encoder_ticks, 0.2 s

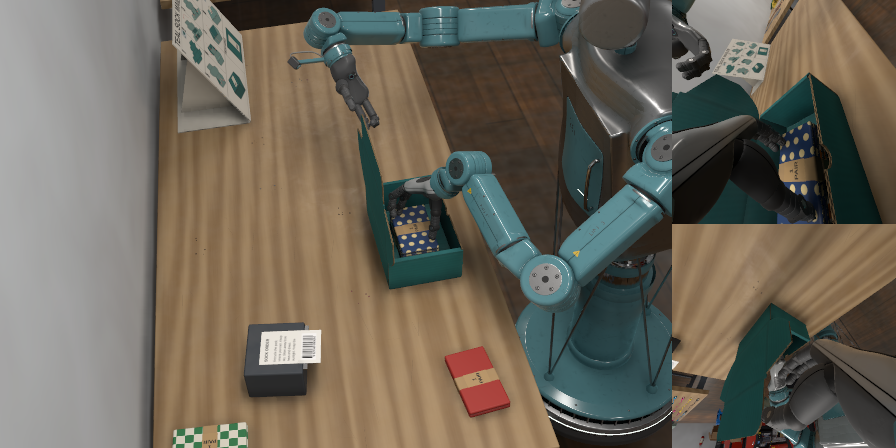R joints 86 29 -48 51 118 -107 135, 585 -139 1044, -3 100 0, -50 -2 -87, 47, tips 15 16 125, 21 77 125, 4 78 125. L joints 64 21 -67 111 33 -77 15, 501 2 846, 23 15 -96, -56 83 -1, 87, tips 15 4 124, 21 -97 125, 4 -98 125. Torso joints 234. Base. Camera 781 1240 2119, -6 -70 -71, -99 16 -7
3028,2375,1496,2626,3394,834,3584,47,15,16,125,21,77,125,4,78,125,2777,2290,1286,3310,2424,1173,2223,87,15,4,124,21,-97,125,4,-98,125,234,0,0,2048

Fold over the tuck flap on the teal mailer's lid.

3018,2341,1497,2659,3389,881,3637,47,15,16,125,21,77,125,4,78,125,2774,2292,1277,3305,2422,1184,2208,87,15,4,124,21,-96,126,4,-98,125,234,0,0,2048
